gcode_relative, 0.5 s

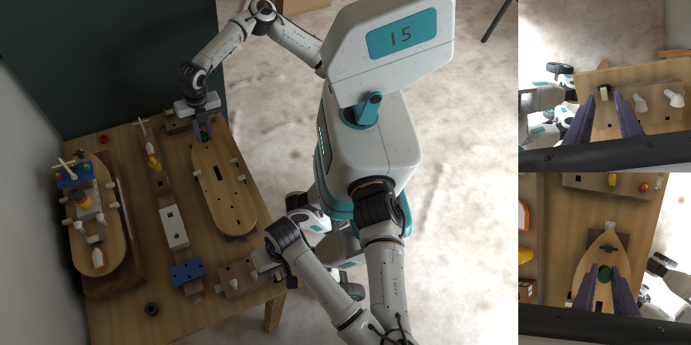R 498 -127 108, 0 0 -100, -94 -35 0, 23. L 284 311 66, -1 -1 -100, 94 35 -1, 34. Base. Camera 346 599 1011, -2 -54 -84, -100 4 0

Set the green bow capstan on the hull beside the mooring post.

T1 G91 G1 X-4.6 Y6.3 Z-14.2 A0.0 B0.0 C0.5 S0.0
